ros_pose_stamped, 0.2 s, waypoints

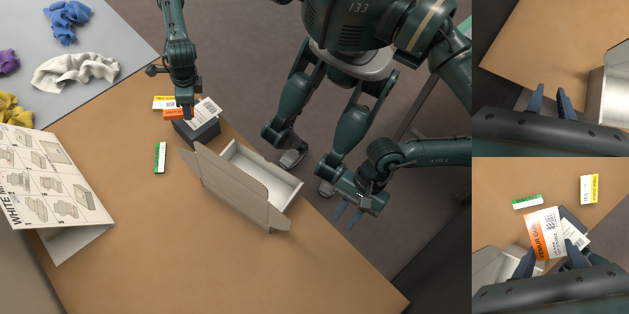R 512 -199 181, 7 -8 -99, -72 -70 1, 55. L 502 319 134, 48 3 -88, 4 -100 -1, 26. Base. Camera 856 346 1001, -33 -35 -88, -65 76 -7
right_pose: {position: {x: 0.5120, y: -0.1985, z: 0.1813}, orientation: {x: 0.920, y: -0.388, z: 0.046, w: 0.023}}
right_gripper: {position: 0.0546}
left_pose: {position: {x: 0.5019, y: 0.3192, z: 0.1342}, orientation: {x: -0.969, y: -0.021, z: -0.248, w: 0.009}}
left_gripper: {position: 0.0259}
base: {forward: 0.0000, left: 0.0000, turn_left: 0.000}

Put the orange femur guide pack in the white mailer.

right_pose: {position: {x: 0.5015, y: -0.1386, z: 0.1758}, orientation: {x: 0.955, y: -0.293, z: 0.047, w: 0.018}}
right_gripper: {position: 0.0510}
left_pose: {position: {x: 0.5015, y: 0.3185, z: 0.1339}, orientation: {x: -0.969, y: -0.018, z: -0.247, w: 0.008}}
base: {forward: -0.0002, left: 0.0001, turn_left: 0.000}
